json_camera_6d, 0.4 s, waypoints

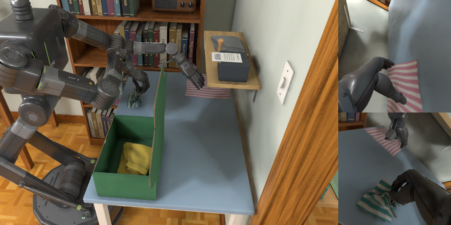R -149 -123 1417, -3 78 62, 100 1 3, 0, tips 16 43 122, 21 58 125, 4 58 124, -12 54 122, -27 56 109. L 138 -168 1511, 45 56 69, -44 -53 72, 96, tips 15 12 123, 21 -106 124, 4 -106 126, -13 -107 122, -28 -103 103. Base. Camera 1623, 1 -78 -62
{"right": {"position": [-0.149, -0.123, 1.417], "rotation": [-0.017, -0.621, 0.783, 0.999, 0.012, 0.031], "gripper": 0.000, "thumb": [0.016, 0.043, 0.122], "index": [0.021, 0.058, 0.125], "middle": [0.004, 0.058, 0.124], "ring": [-0.012, 0.054, 0.122], "little": [-0.027, 0.056, 0.109]}, "left": {"position": [0.138, -0.168, 1.511], "rotation": [-0.775, 0.632, -0.007, -0.441, -0.532, 0.723], "gripper": 0.096, "thumb": [0.015, 0.012, 0.123], "index": [0.021, -0.106, 0.124], "middle": [0.004, -0.106, 0.126], "ring": [-0.013, -0.107, 0.122], "little": [-0.028, -0.103, 0.103]}, "base": [0.000, 0.000, 0.000]}

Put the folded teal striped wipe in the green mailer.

{"right": {"position": [-0.156, -0.182, 1.357], "rotation": [-0.127, -0.617, 0.776, 0.992, -0.067, 0.109], "gripper": 0.000, "thumb": [0.016, 0.049, 0.120], "index": [0.020, 0.052, 0.123], "middle": [0.004, 0.057, 0.124], "ring": [-0.012, 0.055, 0.122], "little": [-0.027, 0.056, 0.109]}, "left": {"position": [0.138, -0.168, 1.510], "rotation": [-0.775, 0.632, -0.007, -0.441, -0.532, 0.723], "gripper": 0.096, "thumb": [0.015, 0.012, 0.124], "index": [0.021, -0.106, 0.124], "middle": [0.004, -0.106, 0.126], "ring": [-0.012, -0.107, 0.122], "little": [-0.028, -0.105, 0.102]}, "base": [0.000, 0.000, 0.000]}
